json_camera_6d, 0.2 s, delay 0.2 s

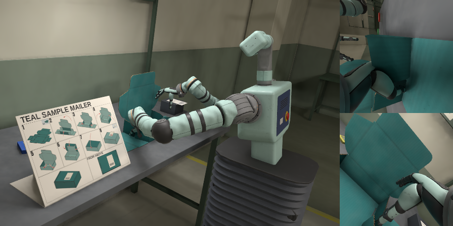R -35 -59 1745, -42 79 45, -75 -58 31, 81, tips 13 -10 103, 18 87 105, 4 89 105. L -188 104 1637, -60 55 59, -60 18 -78, 0, tips 14 -23 103, 17 -33 102, 4 -33 102. Base. Camera 1441, 14 -94 -32
{"right": {"position": [-0.035, -0.059, 1.745], "rotation": [-0.508, 0.208, -0.836, -0.752, -0.580, 0.313], "gripper": 0.081, "thumb": [0.013, -0.010, 0.103], "index": [0.018, 0.087, 0.105], "middle": [0.004, 0.089, 0.105]}, "left": {"position": [-0.188, 0.104, 1.637], "rotation": [0.530, 0.818, -0.223, -0.602, 0.177, -0.779], "gripper": 0.000, "thumb": [0.014, -0.023, 0.103], "index": [0.017, -0.033, 0.102], "middle": [0.004, -0.033, 0.102]}, "base": [0.000, 0.000, 0.000]}

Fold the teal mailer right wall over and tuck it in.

{"right": {"position": [-0.015, -0.047, 1.791], "rotation": [-0.316, 0.260, -0.912, -0.897, -0.396, 0.198], "gripper": 0.070, "thumb": [0.013, -0.002, 0.104], "index": [0.018, 0.083, 0.105], "middle": [0.004, 0.080, 0.105]}, "left": {"position": [-0.193, 0.114, 1.635], "rotation": [0.509, 0.836, -0.205, -0.607, 0.180, -0.774], "gripper": 0.000, "thumb": [0.015, -0.044, 0.096], "index": [0.015, -0.022, 0.095], "middle": [0.005, -0.029, 0.100]}, "base": [0.000, 0.000, 0.000]}
